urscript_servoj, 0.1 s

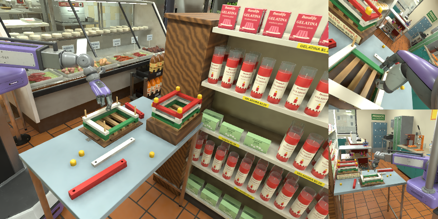R joints -26 88 59 -27 -62 47, 645 219 149, -1 -2 -100, 97 -24 0, 33, tips 15 23 122, 23 71 123, 7 72 123, -8 31 76, -19 32 69. Torso joints 705. Base. Camera 1211 -476 656, -29 81 -50, 92 39 9
servoj([-0.4492, 1.5444, 0.059, -0.4663, -1.0811, 0.8135])
rq_move(165)
set_thumb([0.015, 0.023, 0.122])
set_index([0.023, 0.071, 0.123])
set_middle([0.007, 0.072, 0.123])
set_ring([-0.008, 0.031, 0.076])
set_little([-0.019, 0.032, 0.069])
set_torso([0.705])
set_base([0.000, 0.000, 0.0000])

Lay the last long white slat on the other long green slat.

servoj([-0.3514, 1.5671, 0.083, -0.4138, -1.0528, 0.7053])
rq_move(163)
set_middle([0.007, 0.071, 0.123])
set_ring([-0.009, 0.031, 0.077])
set_little([-0.018, 0.032, 0.070])
